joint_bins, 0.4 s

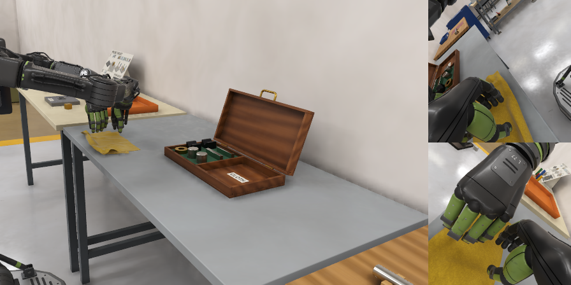R joints 75 18 -86 73 99 -55 -39, 514 36 64, -1 0 -100, 6 100 0, 40, tips 15 19 124, 21 74 125, 4 75 125, -13 75 122, -28 77 110. L joints 74 42 -87 102 101 -55 -42, 418 69 67, -1 -1 -100, 7 100 -1, 40, tips 15 -20 124, 21 -74 125, 4 -74 125, -12 -75 122, -28 -77 109. Torso joints 454. Base. Camera -63 -1556 522, 53 79 -29, 84 -55 4

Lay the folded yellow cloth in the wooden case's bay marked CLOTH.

119 120 119 115 127 141 120 108 128 128 128 128 128 128 128 128 128 128 128 128 128 128 128 118 117 117 117 120 143 123 106 128 128 128 128 128 128 128 128 128 128 128 128 128 128 128 127 128 128 128
